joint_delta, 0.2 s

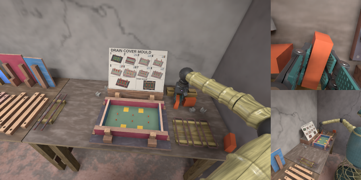R joints 116 62 56 89 -78 -79 -143, 773 -524 819, 0 0 -100, 26 97 0, 28. Torso joints 489. Base. Camera 117 -199 1492, 75 -1 -67, 1 -100 3

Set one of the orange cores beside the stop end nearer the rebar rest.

R513500500501505488499494 B500500500
